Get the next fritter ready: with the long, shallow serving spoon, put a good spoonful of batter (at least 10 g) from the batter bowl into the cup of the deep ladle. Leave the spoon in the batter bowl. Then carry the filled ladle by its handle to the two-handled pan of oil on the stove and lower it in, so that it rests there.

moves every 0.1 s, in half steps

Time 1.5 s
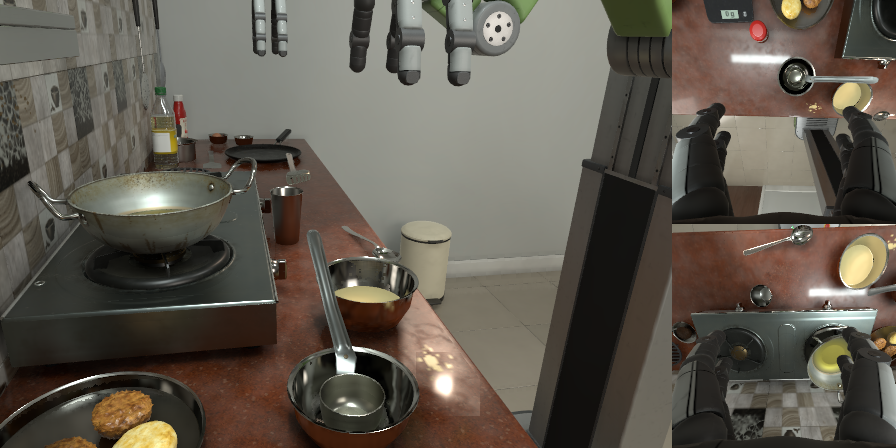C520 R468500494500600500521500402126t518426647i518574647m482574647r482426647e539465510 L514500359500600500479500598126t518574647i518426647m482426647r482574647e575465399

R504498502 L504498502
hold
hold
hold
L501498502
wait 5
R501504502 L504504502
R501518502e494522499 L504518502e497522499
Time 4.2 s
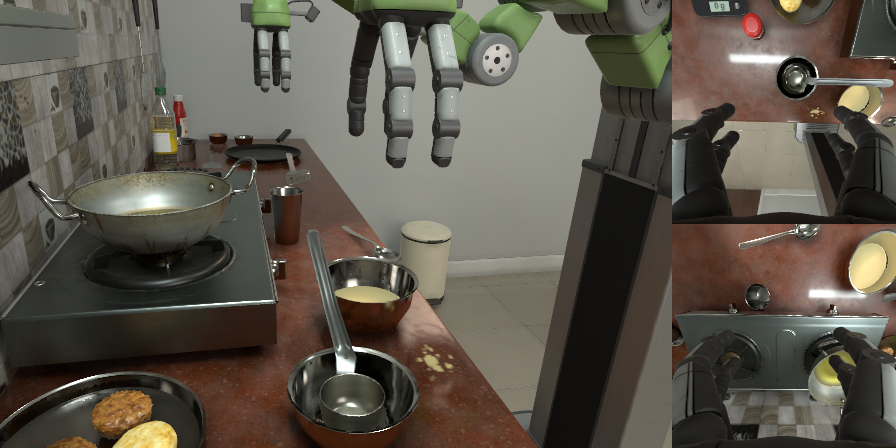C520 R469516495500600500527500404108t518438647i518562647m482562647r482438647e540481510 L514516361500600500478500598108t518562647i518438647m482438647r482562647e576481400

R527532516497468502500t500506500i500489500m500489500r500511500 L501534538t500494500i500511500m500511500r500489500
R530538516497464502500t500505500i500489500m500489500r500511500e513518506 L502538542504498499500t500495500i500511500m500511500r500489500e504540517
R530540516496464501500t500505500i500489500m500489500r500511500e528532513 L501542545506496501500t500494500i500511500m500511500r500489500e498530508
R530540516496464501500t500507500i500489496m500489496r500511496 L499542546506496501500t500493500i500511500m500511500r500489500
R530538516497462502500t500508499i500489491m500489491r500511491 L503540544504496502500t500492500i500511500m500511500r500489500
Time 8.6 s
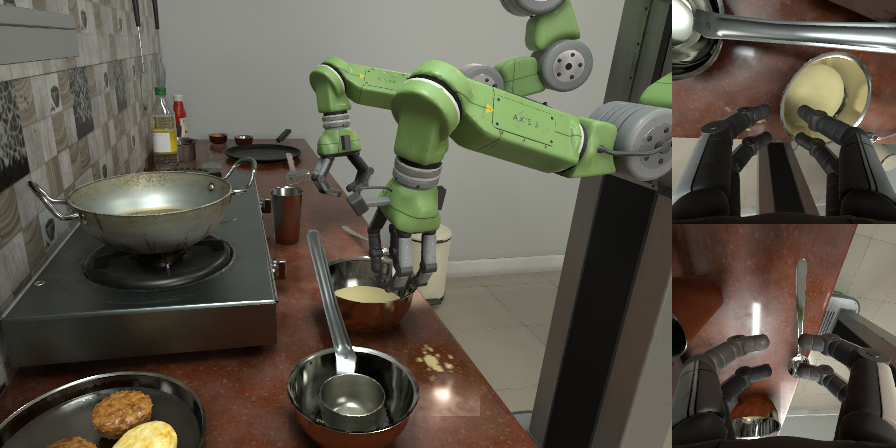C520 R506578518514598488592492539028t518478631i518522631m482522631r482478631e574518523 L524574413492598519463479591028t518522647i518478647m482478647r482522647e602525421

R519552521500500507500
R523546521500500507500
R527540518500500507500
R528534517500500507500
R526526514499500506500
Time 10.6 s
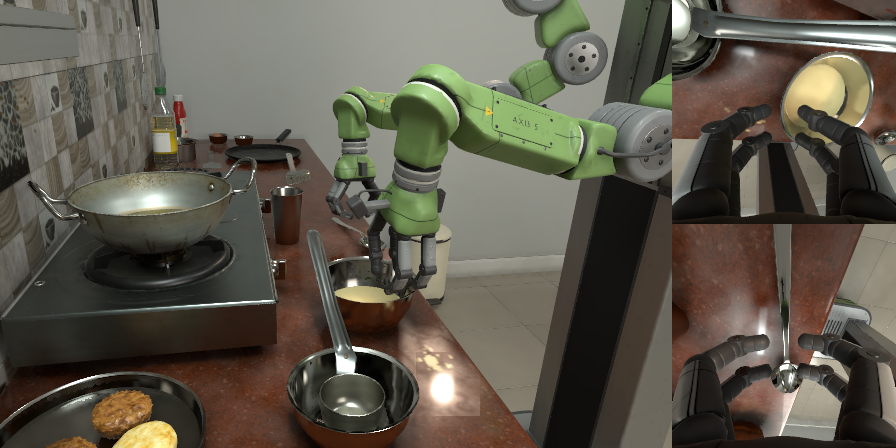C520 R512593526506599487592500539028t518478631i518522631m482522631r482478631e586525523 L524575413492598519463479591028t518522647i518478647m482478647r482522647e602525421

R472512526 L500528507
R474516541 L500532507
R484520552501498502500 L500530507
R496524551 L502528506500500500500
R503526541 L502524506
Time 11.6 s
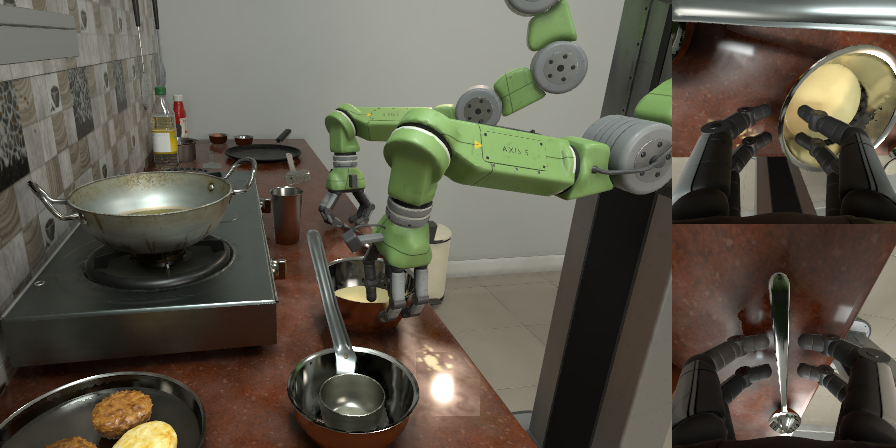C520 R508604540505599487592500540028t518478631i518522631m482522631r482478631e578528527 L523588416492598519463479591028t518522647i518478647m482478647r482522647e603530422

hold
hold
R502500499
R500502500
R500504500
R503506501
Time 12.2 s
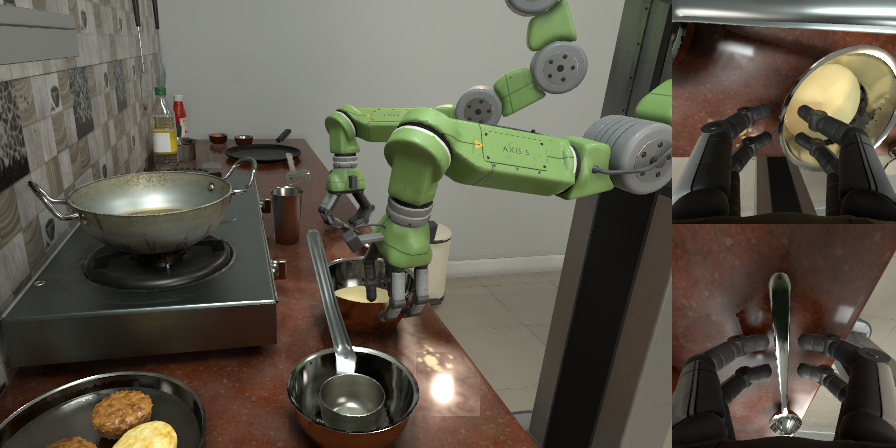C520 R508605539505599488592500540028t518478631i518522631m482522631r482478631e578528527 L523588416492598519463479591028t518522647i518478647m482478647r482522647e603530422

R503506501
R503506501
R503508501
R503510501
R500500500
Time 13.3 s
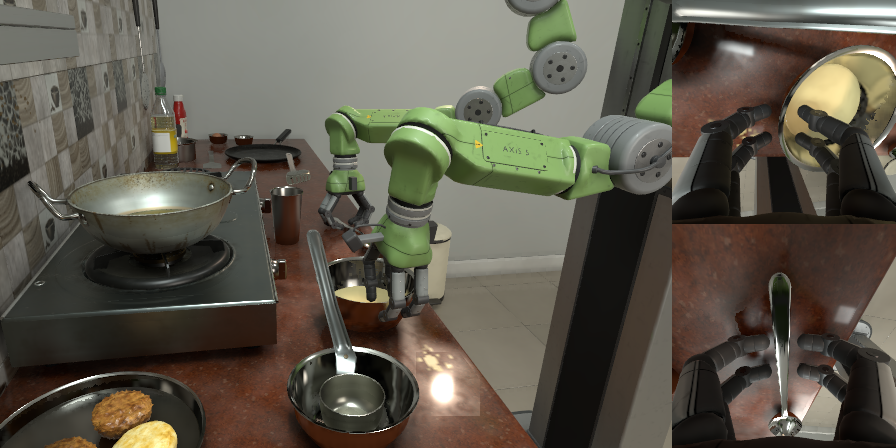C520 R508605539505599488592500540027t518479630i518521630m482522631r482478631e578529527 L523588416492598519463479591028t518522647i518478647m482478647r482522647e603530422

Rt500504500i500496501m500495500r500505500 Lt500495500i500505500m500505500r500495500
Ri500495500m500495500r500505500 Lt500495500i500505500m500505500r500495500
Rt500503500i500495500m500495500r500505500 Lt500495500i500505500m500505500r500495500
Rt500503500i500495500m500495500r500505500 Lt500495500i500505500m500505500r500495500
Ri500496501m500495500r500505500 Lt500495500i500505500m500505500r500495500
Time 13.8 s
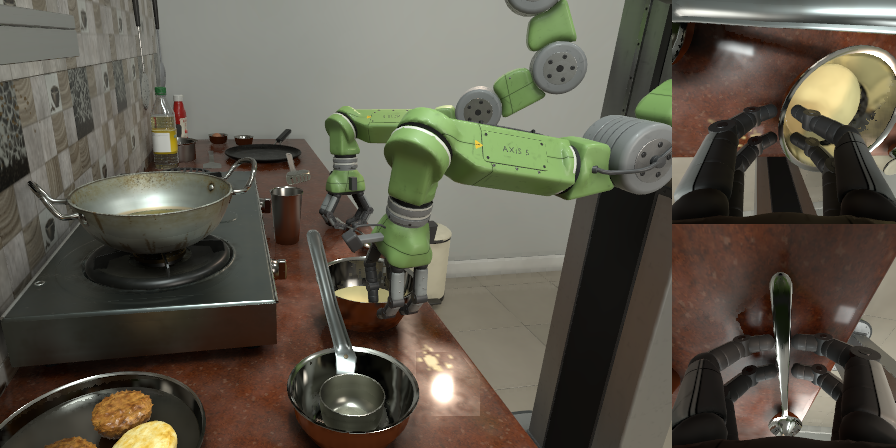C520 R508605539505599488592500540015t518484630i518514630m482514631r482486631e578529527 L523588416492598519463479591013t518514647i518485647m482485647r482515647e603530422

Rt500503501i500496501m500495500r500505500 Lt500495500i500505500m500505500r500495500
Rt500503501i500500501m500495500r500501500 Lt500495500i500505500m500505500r500495500
Rt500500499i500498499m500498499r500502499 Lt500495500i500505500m500505500r500495500
Rt500501498i500495497m500495497r500506497 Lt500500499i500505500m500505500r500494500
Rm500495496r500507496 Lt500501500i500505500m500505500r500500499
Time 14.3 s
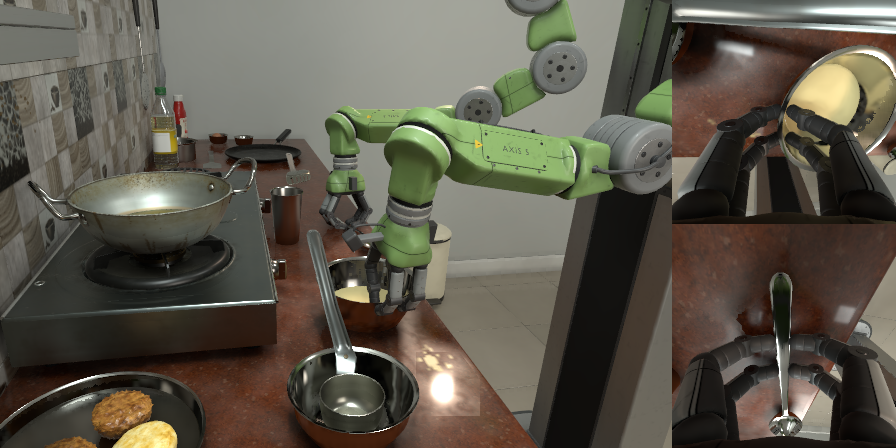C520 R508605539505599488592500540012t518485630i518513630m482512630r482487631e578529527 L523588416492598519463479591003t518510647i518491647m482492647r482509648e603530422

Lt500496499i500504498m500504498r500495498
Rt500502499m500496498r500506497 Lt500492497i500508495m500508495r500490495
Lt500491496i500508495r500488495
Lt500492497
Lr500491496
Rm500497499 Lt500494498m500508497
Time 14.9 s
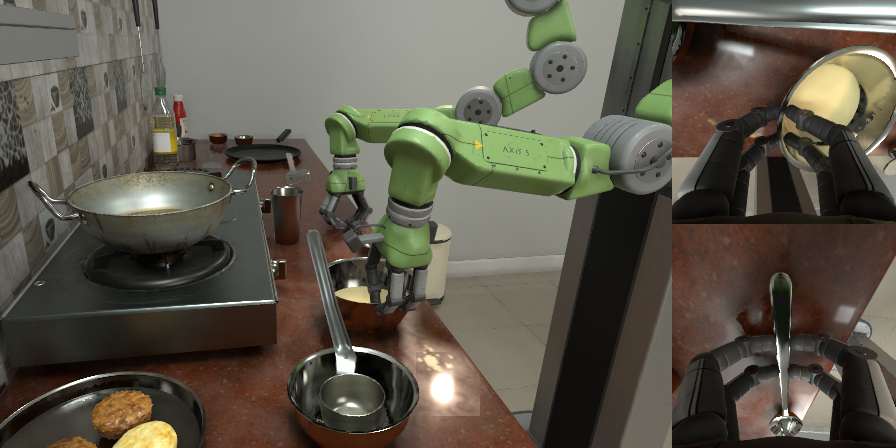C520 R508605539505599488592500540011t518486629i518513630m482511630r482487630e578529527 L523588416492598519463479591000t518508646i518492646m482493646r482508646e603530422

Li500509496
R503500501
R503496501
R503492501 L499496503497500499500
R502486499m500496498r500504498 L499492506496500498500
R502478499 L498486508494500499500
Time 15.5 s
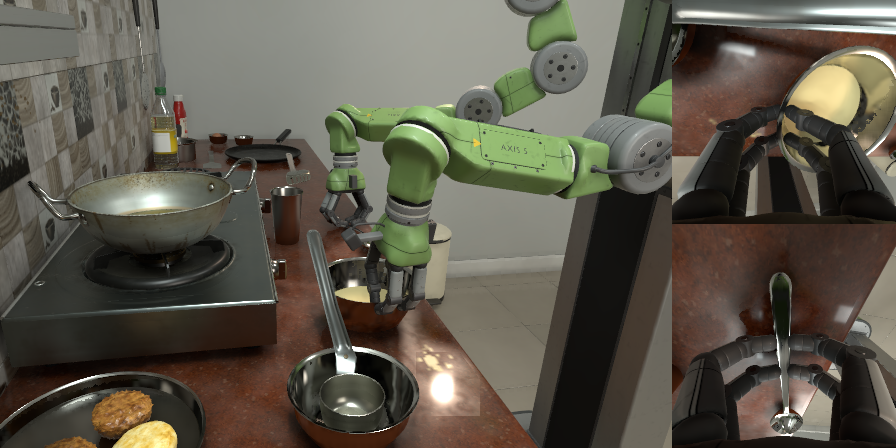C520 R508604539505599488592500540010t518486629i518512630m482511630r482489630e578528527 L523587416493598518463481591000t518508646i518492646m482492646r482508646e602529422

R502468499 L499484510493500497500
R502456499r500504498 L499482510491500497500
R500446493 L498482511489500495500
R497438481 L496482512489500495500
R493434464501500502500 L496484512491500497500
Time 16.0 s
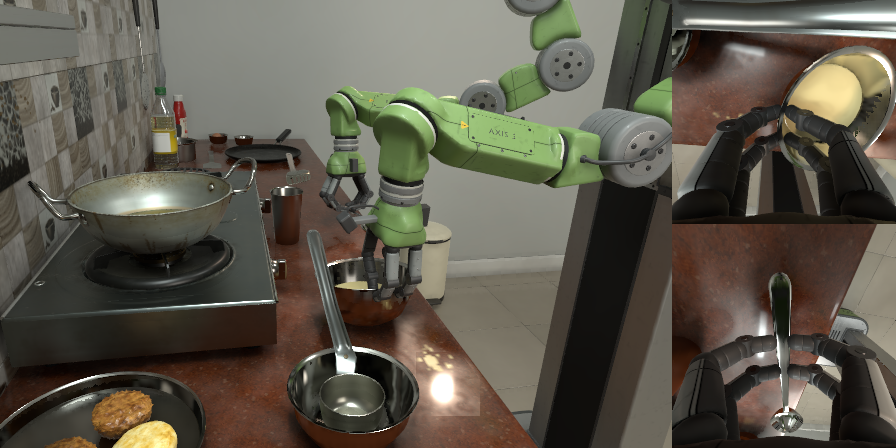C520 R508592538505599488592500540010t518486629i518512629m482511630r482489630e579525526 L522583419496599509463490592000t518508646i518492646m482493646r482508646e600527423

R489436447 L496484512491500497500
R484440433503502501500 L497484514491500497500
R483444425504502502500 L494484513489500495500
R482454418504502502500e487498484 L494484513489500495500
R481466414502500503500 L496484515491500497500t500493497r500492497
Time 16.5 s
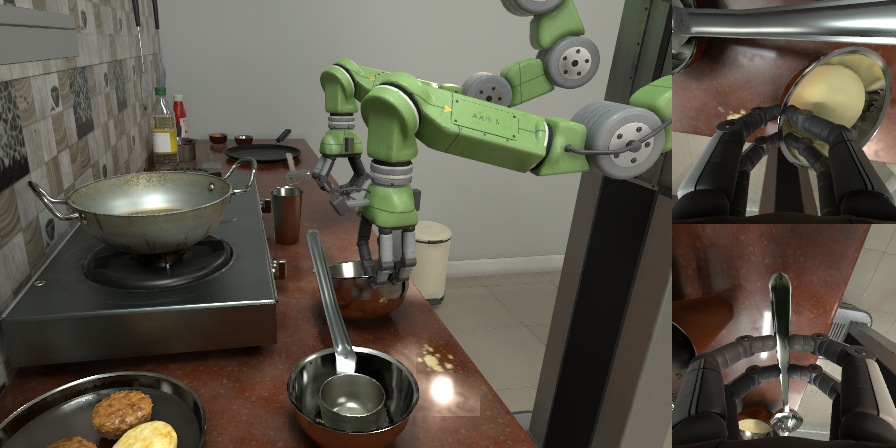C520 R503578521502600492592501539010t518486629i518512629m482511630r482489630e579521523 L520579422500600500463500593000t518508647i518492646m482493646r482508646e597525425

R481484410501500502500 L497486514491500497500
R479494408502502503500 L496486515491500497500
R480502405504502502500 L497488514492500496500
R481502407 L497490514493500497500
R481502414502500503500i500498500 L498492508496500498500
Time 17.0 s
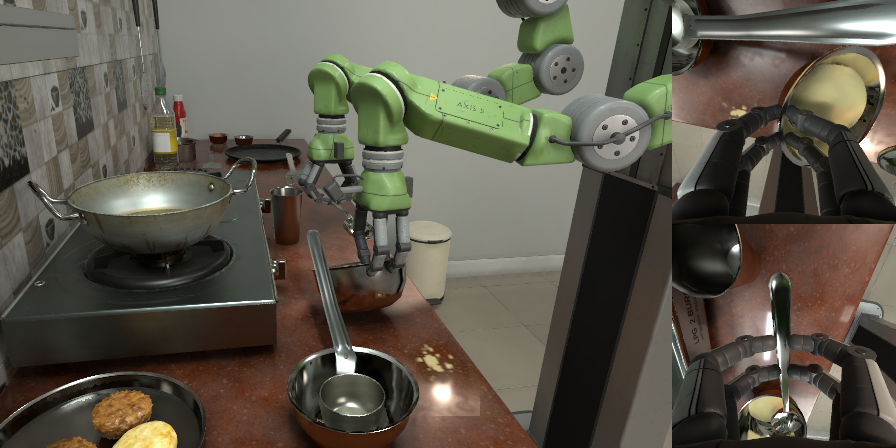C520 R497576497501600496592501538010t518486629i518512629m482511630r482489630e572522516 L519576425503600492463509592000t518508647i518492646m482493646r482508647e594523426

R484502429 L501496504497500499500
R490502449
R496500472498502501500i500498499r500504497
R499500488
L501498502
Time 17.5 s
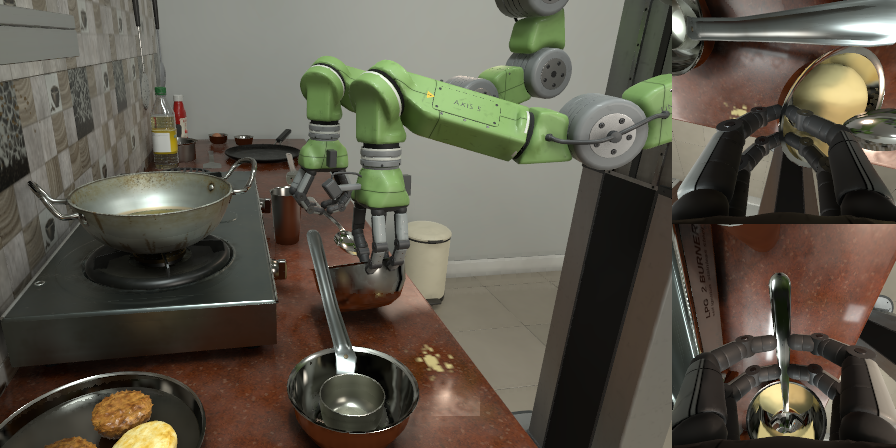C520 R494577485499600497593502537010t518486629i518512630m482511630r482489630e568523512 L519576425503599491463510592000t518508647i518492646m482493646r482508647e593523427

hold
hold
R503500498501500502500 L503498501
R504504495505500504500 Lt501493496i499508497
R506508491509500503500
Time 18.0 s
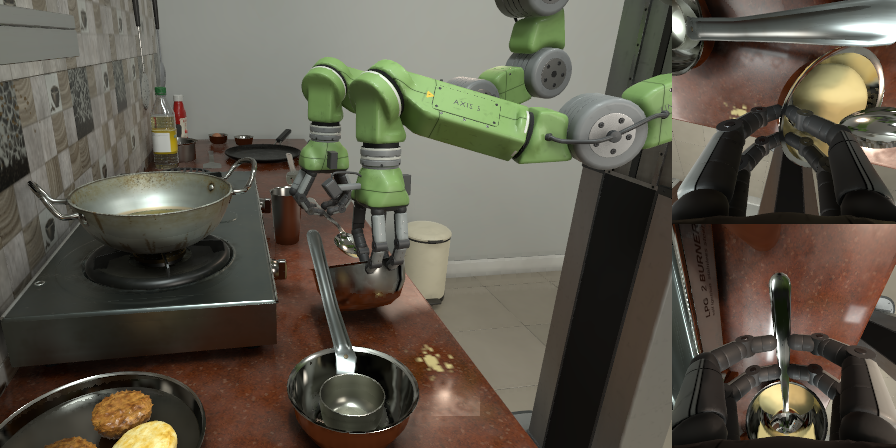C520 R495578484498600498593503537010t518486629i518512630m482511630r482489630e568523512 L519576426503599491463510592000t518508646i518492646m482493646r482509647e593523427

R507510488511500505500
R508512487512500507500
R508514487513502506500
R507512486513502506500
R507512486512500507500
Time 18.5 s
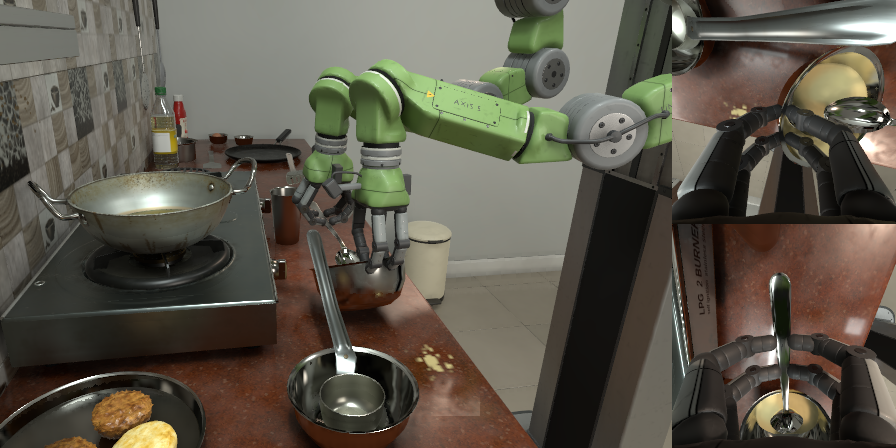C520 R496581481493599510593503537010t518486629i518512630m482511630r482489630e569524509 L519576426503599491463510592000t519508646i518492646m482493646r482509647e593523427

R508512490513500506500
R506510494516500506500
R503508493513500506500
R506510494508500504500
R506514494497500499500r500505497
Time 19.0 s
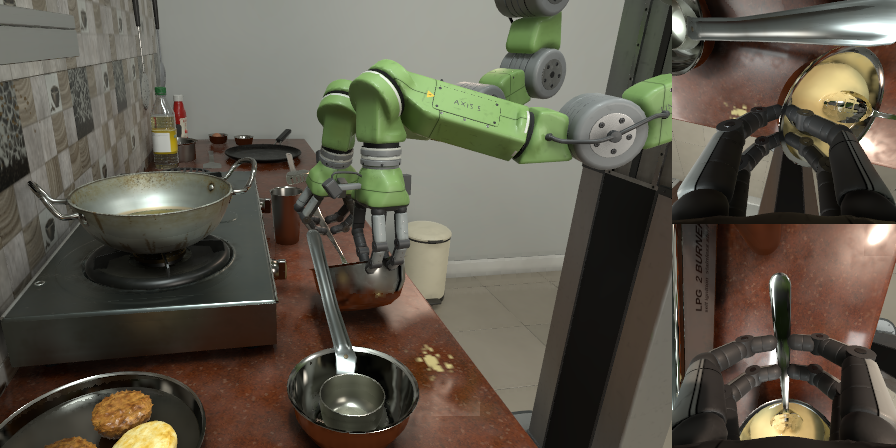C520 R497584479489597521593503537010t518486629i518512630m482511630r482489630e570525506 L519576426503599491463510592000t519508646i518492646m482493646r482509647e593523427

R506516494491500497500
R506516494485500496500
R506516494484500494500 Lm500507498r500490496
R506514494487500494500
R504510492489500495500
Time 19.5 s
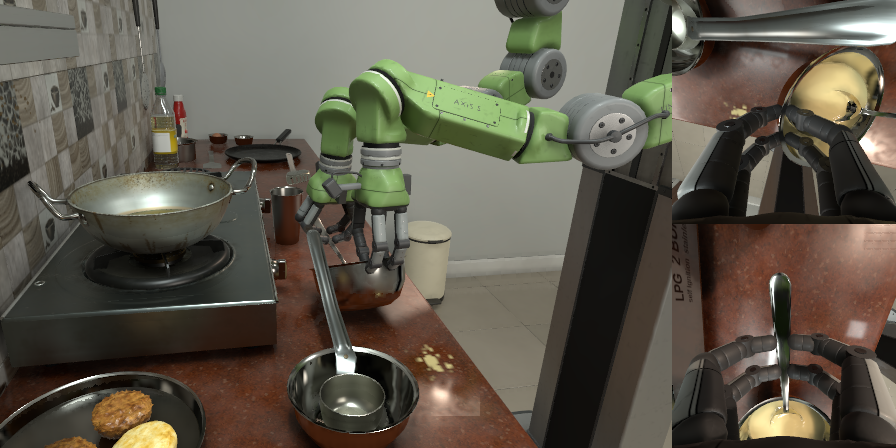C520 R498589477493599511593503537010t518486629i518512630m482511630r482489630e570527508 L519576426503599491463510592000t519508646i518492646m482493646r482508647e593523427

R506510491489500495500
R504508492487500494500
R504512495478500493500
R503514498471500488500
R501500504473500489500 L503500498503500501500
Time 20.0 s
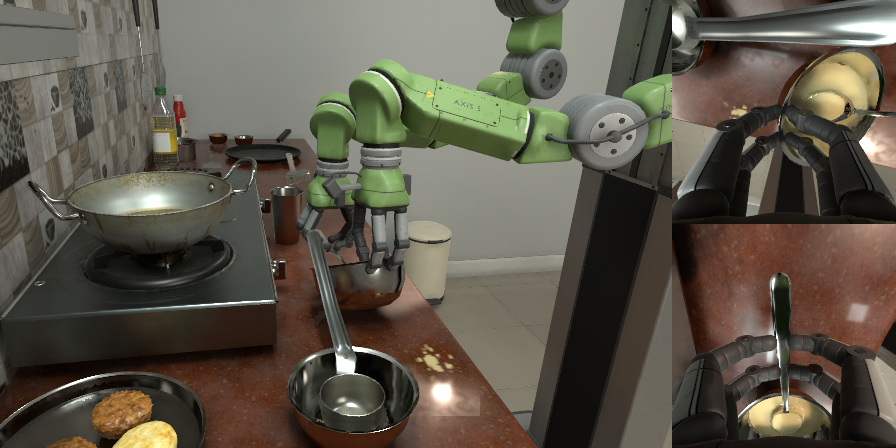C520 R499592475500600496593502536010t518486629i518512630m482511630r482489630e569529510 L519576425503600491463510592000t519508646i518492646m482493646r482508647e593523427

R497478509481500493500 L504504495504500502500
R496458512 L507510488509500503500
R498450511 L509514482513500506500
R500450507 L513520477516500506500t500492496m500508496r500490495
R502454503 L514524474517500508500
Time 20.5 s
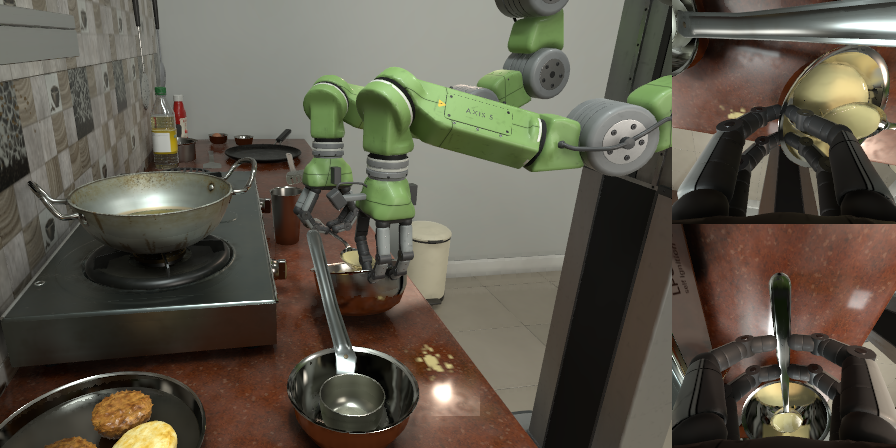C520 R498583477502599487593503536010t518486629i518512630m482511630r482489630e569527512 L520579422500600499463501593000t519508646i518492646m482493646r482508647e597525425

R502458499 L513524477518500509500
R502466496 L510522479517500508500
R504476492 L509522482514500507500
R506482491 L509520484513500506500
R506488491499500498500 L508516490511500505500
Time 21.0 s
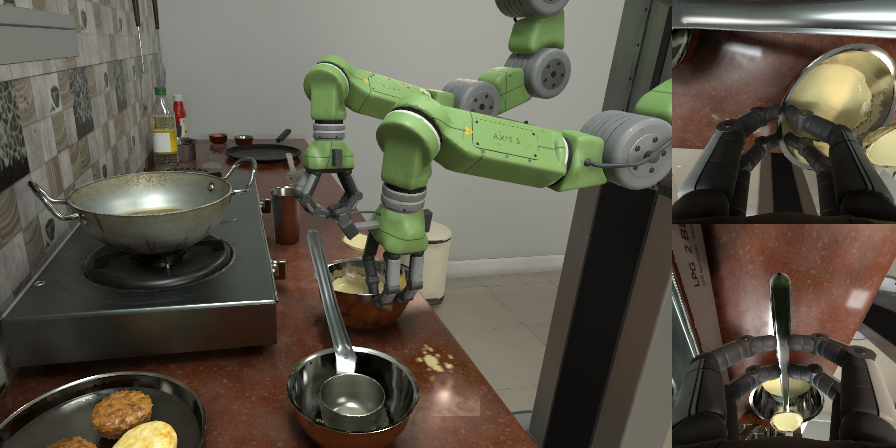C520 R498576476502599488593502536010t518486629i518512630m482511630r482489630e568524511 L522585417494599514463485592000t518507646i518492646m482493646r482508646e602528423

R506492494 L504512492508500504500t500492497i500510496m500509496r500489495
R505496497 L504508495507500503500t500491496i500512495m500511495r500488494
L503504498r500487494
R503498501i500499500m500496497
hold
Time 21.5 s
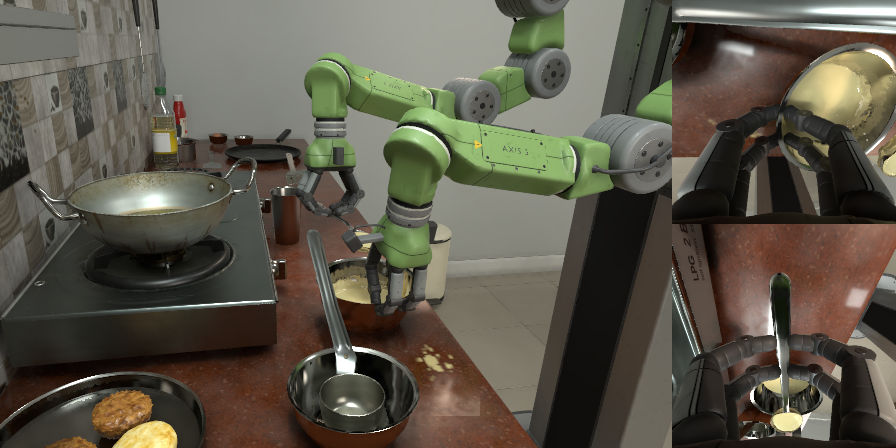C520 R499575475503599488593502536010t518486629i518512630m482511630r482489630e568524511 L523588416492598519463479591000t518507646i518492646m482493646r482508646e603529422

hold
hold
hold
hold
hold
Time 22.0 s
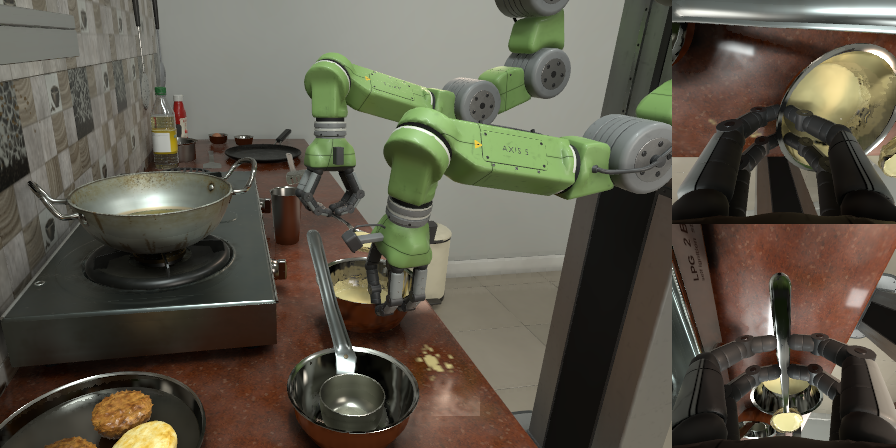C520 R499575475503599488593502536010t518486629i518512630m482511630r482489630e568524511 L523588416492598519463479591000t518507646i518492646m482493646r482507646e603529422

hold
hold
hold
Lt500493497i500510496m500509496r500490496
Lt500497499i500504499m500504499r500496499
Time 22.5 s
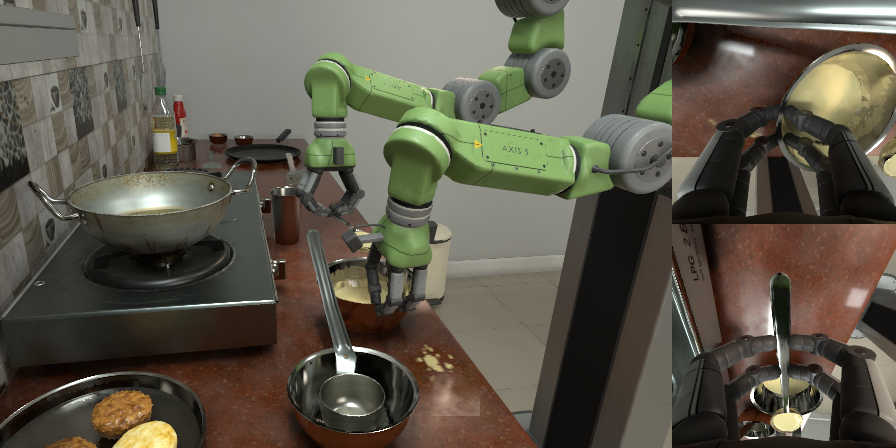C520 R499575475503599487593502536010t518486629i518512630m482511630r482489630e568524511 L523588416492598519463480591000t518507646i518492646m482493646r482508646e603529422

Lt500501500i500499500m500499500r500501500
Lt500501500i500499500m500499500
Lt500502500i500498500m500498500r500502500
Lt500502500i500498500m500498500r500502500
Lt500505500i500495500m500494500r500505500
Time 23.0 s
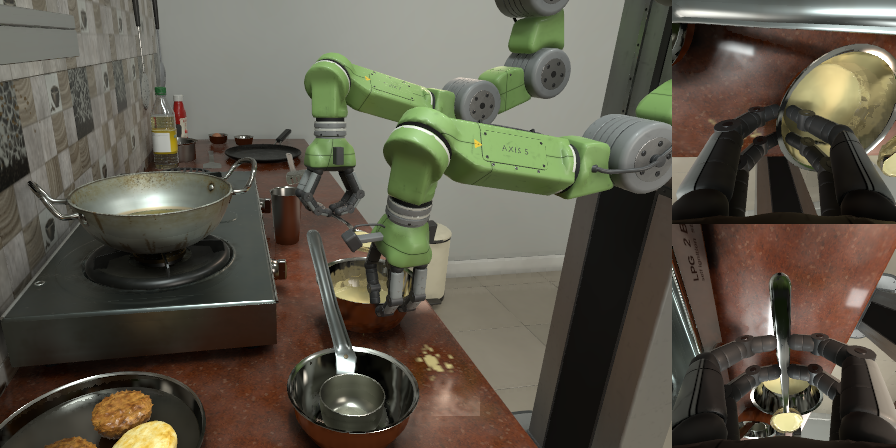C520 R499575475503599487593502536010t518486629i518512630m482511630r482489630e568524511 L523588416492598519463479591005t518510646i518489647m482490647r482510647e603529422

Rt500500501r500505496 Lt500509500i500492500m500491500r500508500
Lr500508500
hold
hold
hold
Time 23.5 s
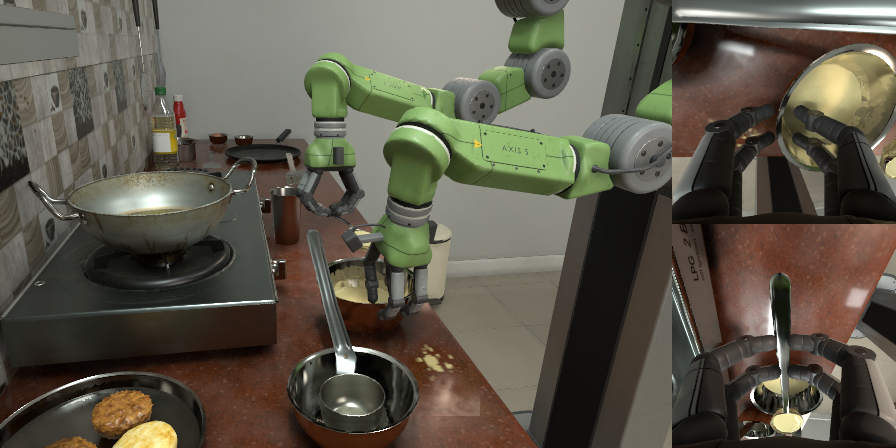C520 R499575475503599487593502536010t518486629i518512630m482511630r482489630e568524511 L523588416492598519463479591021t518518646i518481647m482482647r482519647e603529422

hold
R503498498498502501500 L502494499
R506498494 L503488498
R509498489500506500500 L504474495
R513498484500510500500 L506462491
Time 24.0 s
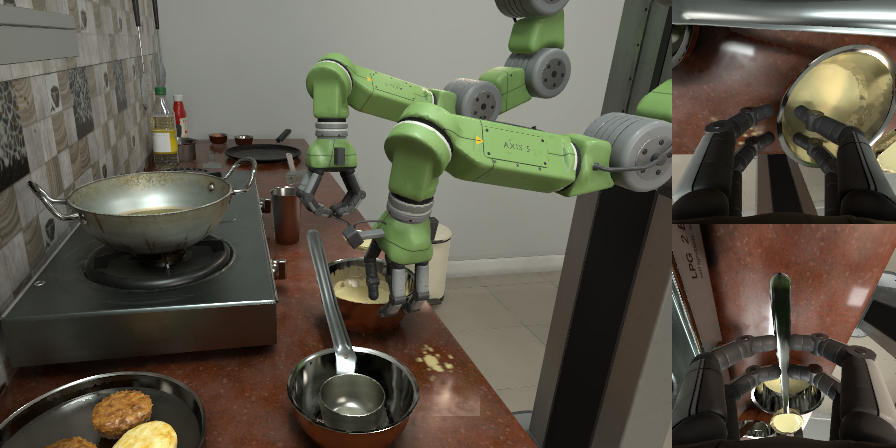C520 R499575473502599487594502534010t518486629i518512630m482511630r482489630e569524511 L523585415492598519463479591021t518518646i518481647m482481647r482519647e603528422

R518500476500512500500 L506450479
R521500469499514498500 L506446465
R523500463497518499500 L503442447
R527500458498520501500 L502442434
R529502457500520500500 L501442425
